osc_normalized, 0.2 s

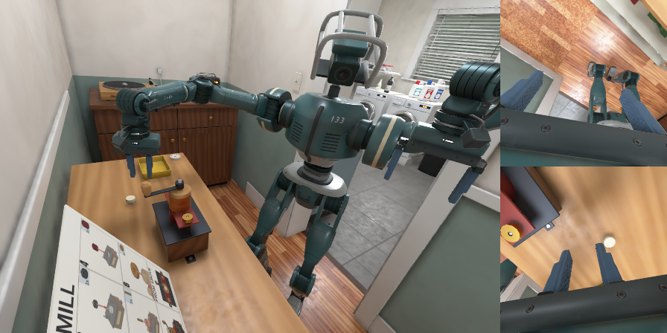R 592 -337 155, 0 -1 -100, 72 -70 0, 35. L 357 312 316, 0 0 -100, 0 -100 0, 110. Base. Camera 912 220 529, -76 -45 -47, -56 82 13

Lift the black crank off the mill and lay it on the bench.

[-0.017, 0.268, 0.261, -0.003, -0.004, -0.509, 0.37, 0.000, 0.000, 0.000, 0.000, 0.000, 0.000, -1.00, 0.000, 0.000, 0.000]
